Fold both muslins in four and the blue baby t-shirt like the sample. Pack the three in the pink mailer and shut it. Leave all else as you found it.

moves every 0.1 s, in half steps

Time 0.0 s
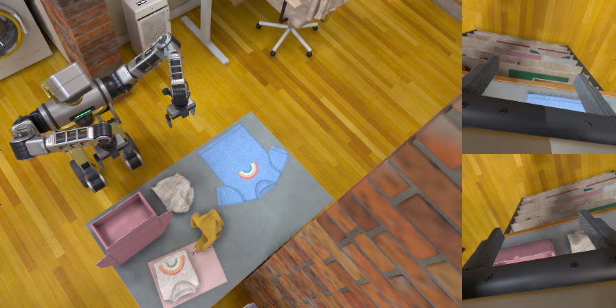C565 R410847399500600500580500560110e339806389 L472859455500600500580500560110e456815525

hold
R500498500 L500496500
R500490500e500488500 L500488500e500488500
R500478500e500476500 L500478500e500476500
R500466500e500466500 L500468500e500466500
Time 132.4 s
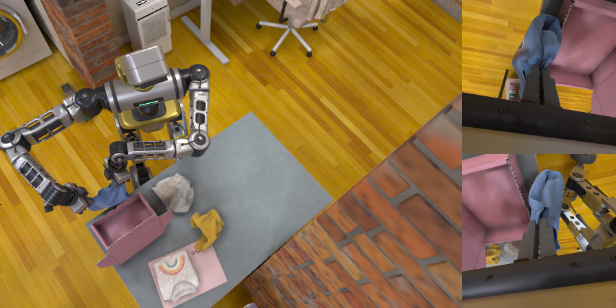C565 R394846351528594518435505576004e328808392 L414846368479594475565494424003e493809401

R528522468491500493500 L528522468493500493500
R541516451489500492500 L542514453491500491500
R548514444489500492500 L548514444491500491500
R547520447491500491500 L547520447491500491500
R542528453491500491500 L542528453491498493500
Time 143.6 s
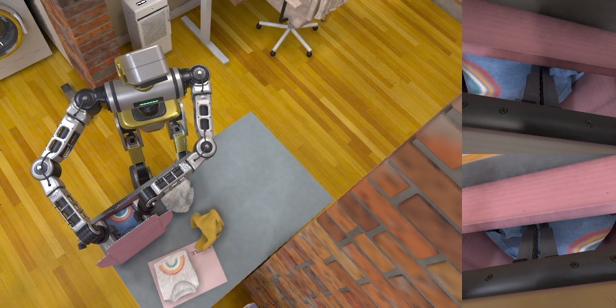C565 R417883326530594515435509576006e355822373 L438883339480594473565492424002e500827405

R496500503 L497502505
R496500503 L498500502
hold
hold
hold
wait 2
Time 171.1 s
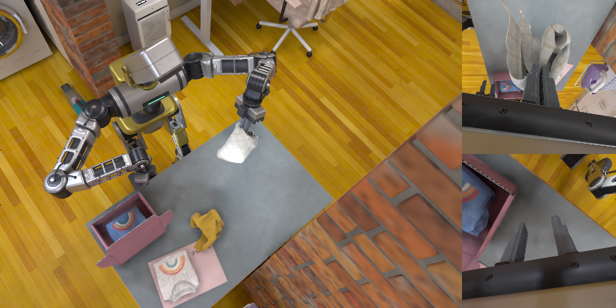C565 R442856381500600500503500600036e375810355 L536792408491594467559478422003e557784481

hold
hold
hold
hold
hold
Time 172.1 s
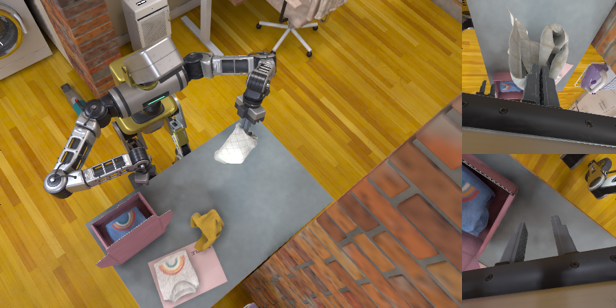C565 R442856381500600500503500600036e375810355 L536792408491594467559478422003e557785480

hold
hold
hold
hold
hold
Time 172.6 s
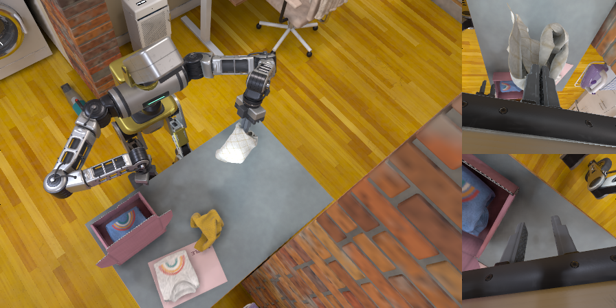C565 R442856381500600500503500600036e375810355 L536792408491594467559478422003e557785480

hold
hold
hold
hold
hold
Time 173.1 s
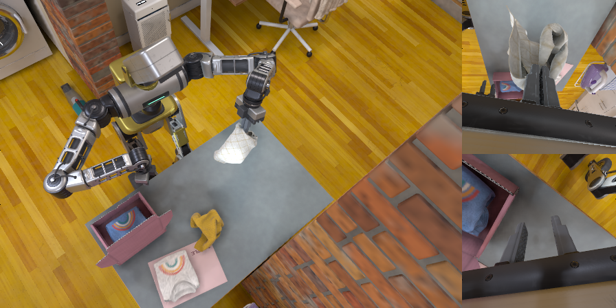C565 R442856381500600500503500600036e375810355 L536792408491594467559478422003e557785480

hold
hold
hold
hold
hold
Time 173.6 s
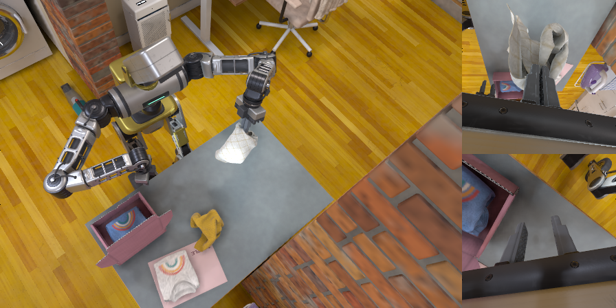C565 R442856381500600500503500600036e375810355 L536792408491594467559478422003e557785480

hold
hold
hold
hold
hold
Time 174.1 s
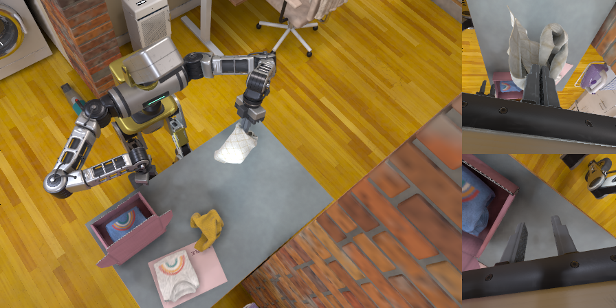C565 R442856381500600500503500600036e375810355 L536792408491594467559478422003e557785480

hold
hold
hold
hold
hold
R527502502499500490500 L501500494500486500500
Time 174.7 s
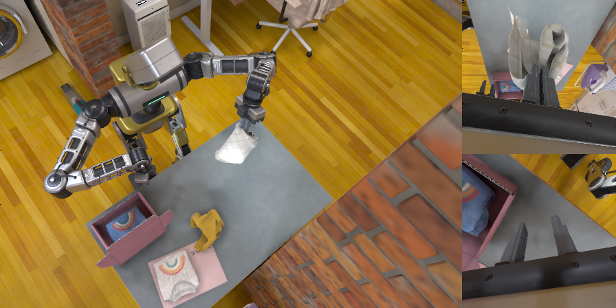C565 R443856381501600500503500600036e375810355 L536792408492594467560478423003e557785480

R551506503497502478500 L502502490500474500500
R561506503496504474500 L504502487500470500500
R561504503496504474500 L504502487500470500500
R559502503498502474500e510506497 L504502487500470500500
R557500502498502472500 L504502487500468500500
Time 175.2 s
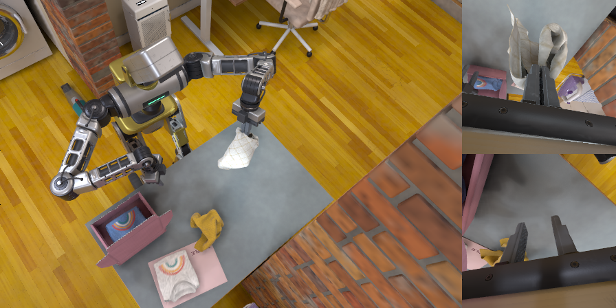C565 R459857381524597497505502600036e380812354 L537793404501594466579478443003e556783479

R555500502496504472500 L502502488500468500500
R553500502496504474500 L502502488500470500500
R553498502496502474500 L504502487500470502500e493486491
R553494502496502474500 L504502487500470502500e489478496
R551490503496504474500 L502502488500470500500e490476498
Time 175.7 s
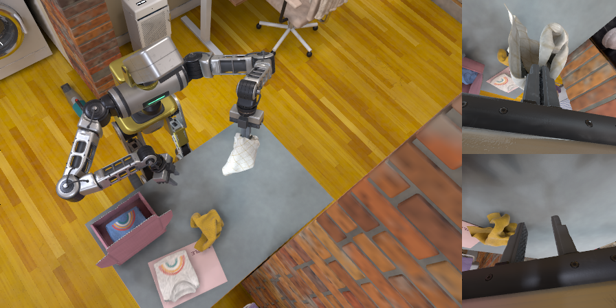C565 R474856382547588492509504599036e383816354 L538793401510594468592479467003e554779476

R551486503496504472500 L502500488500470500500e491482491
R549484503496502474500 L504502487500470500500e490484487
R547482503496502474500 L504502487500470500500
R545480503496504474500 L504502487500468500500
R541480504498504474500 L502502488500468500500
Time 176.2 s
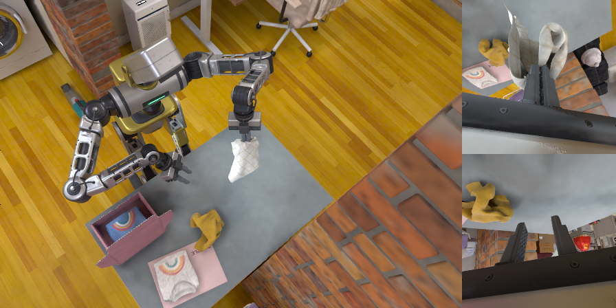C565 R487851383566574487513505599036e388820354 L539794397519594473598479496003e552775473

R539480502496502474500 L502502488500470500500e488482486
R537478503496502474500 L502502488500470500500e484474490
R537476503496504472500 L504500487500470500500e484478488
R535474503496504472500 L504502487500470500500
R533470503496502474500 L504502487500470500500
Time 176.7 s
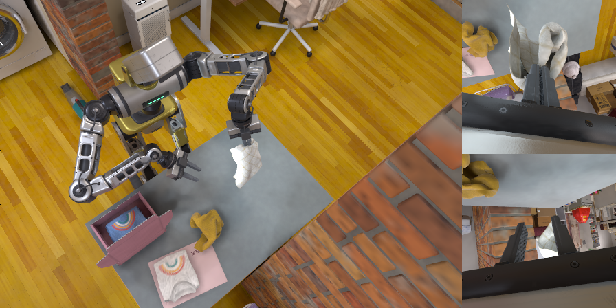C565 R497845383582555483517504598036e391826355 L540794394526595480595479523003e548770468

R531468504496502474500 L502502488500470500500e483484482
R527470504496504474500 L502502488500470500500e478476487
R521468505496504474500 L504502487500470500500e480480485
R517468508496502474500 L504502487500470500500
R515468508496502474500 L502502488500470502500
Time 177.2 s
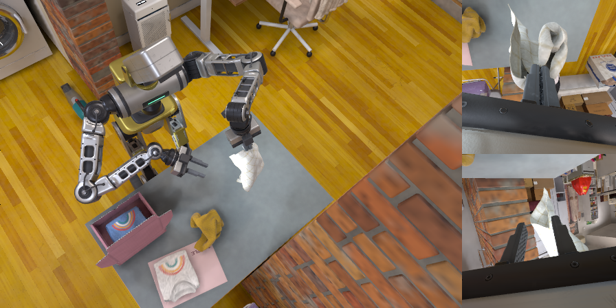C565 R503836385592533479521503598036e393832357 L541795390530595488585479549002e543766463

R513468508496504474500e507524509 L502502488500468502500e481488479
R513466508496504474500 L504502487500468500500e475480481
R513464508496502474500 L504502487500470498500e477486479
R511464506496502474500 L502502488500470500500e480496477
R509464505498502474500 L504502487500470500500e480500475
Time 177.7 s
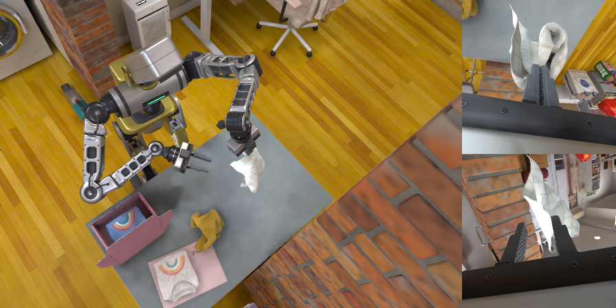C565 R506827387597510476524501597036e396839360 L541795387531595497567480571002e537763457

R507466503498504474500 L504502489500472500500e482500474
R502478502498502484500 L501502494500482500500
L500500498
R500498500
hold
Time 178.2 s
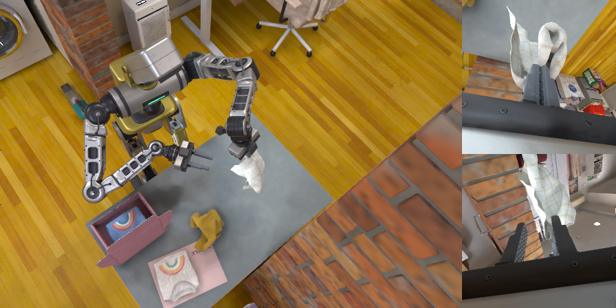C565 R507823387597500475525500597036e396843362 L542796385532595501559480578002e535763454

hold
hold
hold
hold
hold
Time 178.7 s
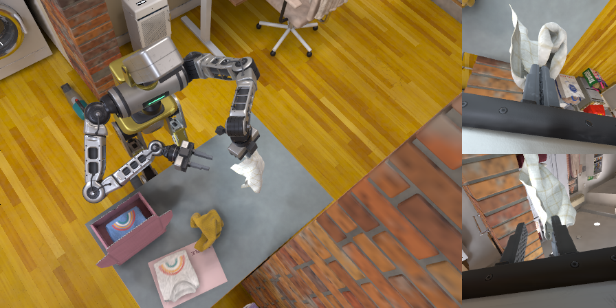C565 R507823387597500475525500597036e397843362 L542796385532595501559480578002e535763454

hold
hold
hold
hold
hold
hold
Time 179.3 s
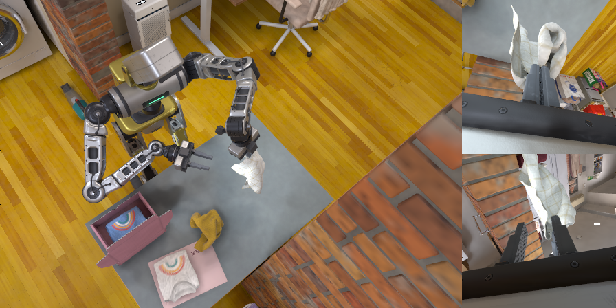C565 R507823387597500475525500597036e397843362 L542796385532595501559480578002e535763454

hold
hold
hold
hold
hold
hold
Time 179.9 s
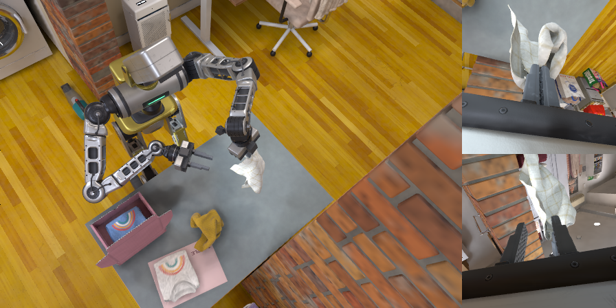C565 R507823387597500475525500597036e397843362 L542796385532595501559480578002e535763454

hold
hold
hold
hold
R533502493499492494497
R567502488498484488500
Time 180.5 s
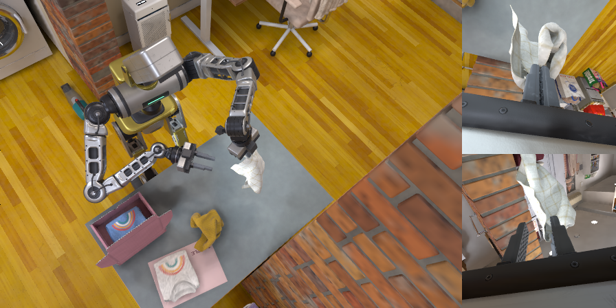C565 R512823386598497479521500598033e398843362 L542796386532595501559480578002e535763454

R573502487498480486500
R563500491498480488500
R552500494499488492500
R546496495499496496496
R540496496
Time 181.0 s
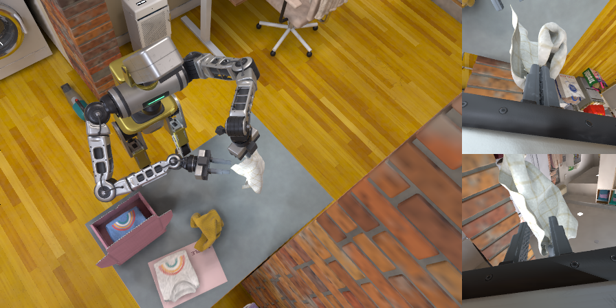C565 R527822384599490489511500599029e407845364 L542796385532595501559480578002e535763454

R534496497
R524498498
R516496500
R508498499
hold
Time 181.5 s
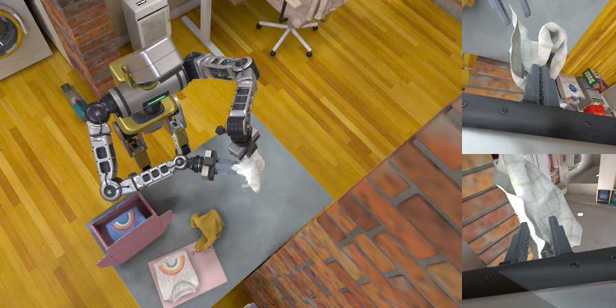C565 R532822383599490489511500599029e412845365 L542796385532595501559480578002e535763454

hold
R500500500500500500485
hold
hold
hold
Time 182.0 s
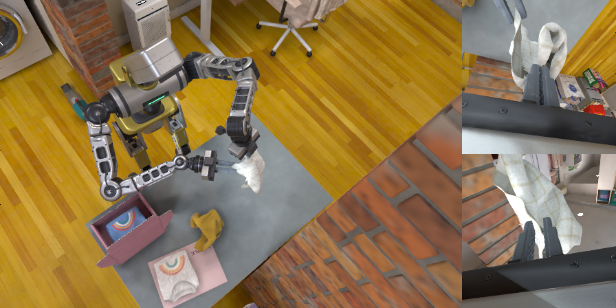C565 R532822383599490489511500599014e412845365 L542796385532595501559480578002e535763454

R500500500500500500486
hold
hold
hold
hold
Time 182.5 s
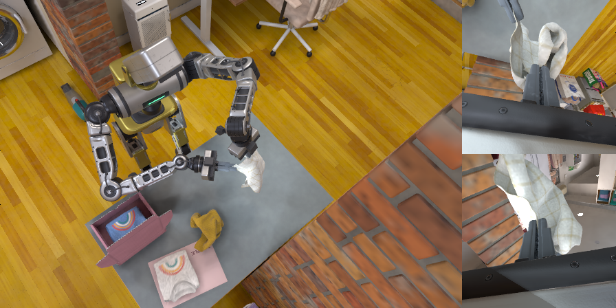C565 R532822383599490489511500599002e412845365 L542796385532595501559480578002e535763454

hold
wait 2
R498500500 L500498500500500500510
L500496500500500500522
R498498498 L502496500
R496496501 L502496502500500500512
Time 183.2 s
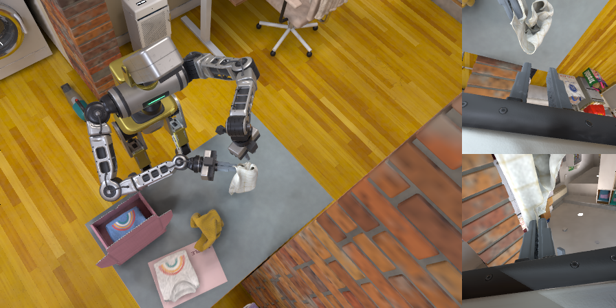C565 R532822383599490489511500599002e412845365 L542795385532595501559480578036e534763454

R494494501e495488493 L503498504
R494494501498498502500e494482489 L505498503500502500500e499490508
R492492499497494509500e491464477 L507500505494510501500e506488525
R488490498496492513500e485442466 L509500509490520501500
R483484496496490517500e480424462 L513500516488526504500
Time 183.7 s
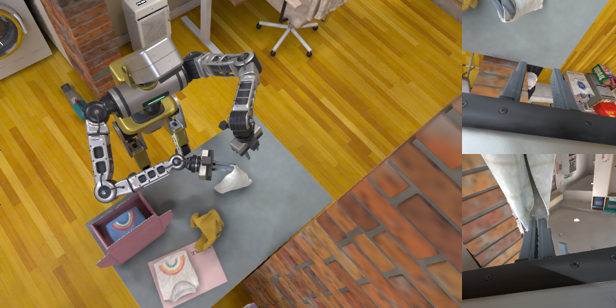C565 R529819383600496494506502600002e409837360 L544795387530595493567484572036e536761459

R477480495497488519500e475414465 L515500520486528504500
R473474494496488517500e467408468 L520500523486526502500
R469472495496488517500 L522502527488526502500
R469470495494488517500 L523502529488526504500
R469468495494488517500 L523502529488526504500
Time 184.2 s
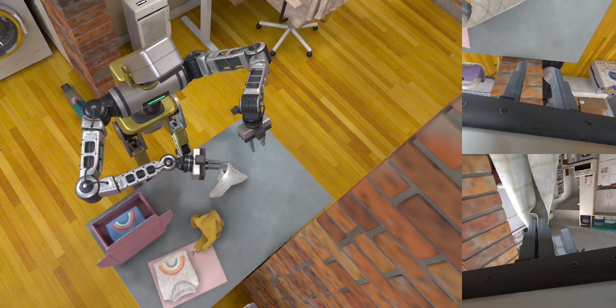C565 R521812382599512505495506600002e401812353 L549795394523594474584494554036e547765474

R469468495497488519500 L520502527488526502500
R471470494497488519500 L518502526488526502500
R475472496496488517500 L516502524488526504500
R479474497496488517500 L513502522488526504500
R484476498496490517500 L509504519488526504500
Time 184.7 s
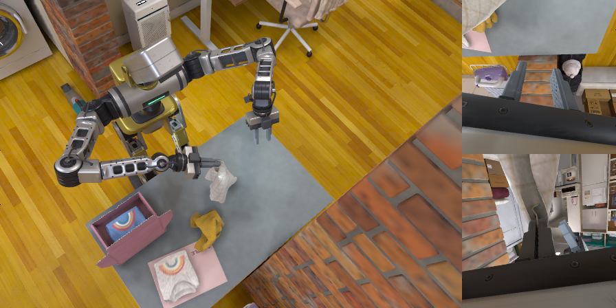C565 R514805381595528515482507598002e393780357 L554796401513590459595501532036e553773488

R486476498496492513500 L506506515488526502500
R488476498496492511500e516368595 L506508513488524502500
R485476494496492513500e520392594 L504510514488526504500
R483476494496492515500e513426577 L504512516486526504500
R483480496496492517500e508456553 L504512514486526502500
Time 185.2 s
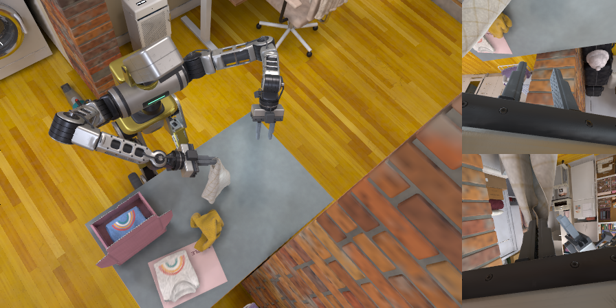C565 R510798380589540521474508596002e396749379 L555798405499585447599506508036e557782498

R486482498496490515500e503474534 L504514514488526502500
R486480498496490515500e501484522 L504518514488526504500
R488480498496490515500e500490516 L504520514486526504500
R488482498496492515500e502492514 L502522514486526502500
R488482500498492512500e504492512 L502524514488526502500
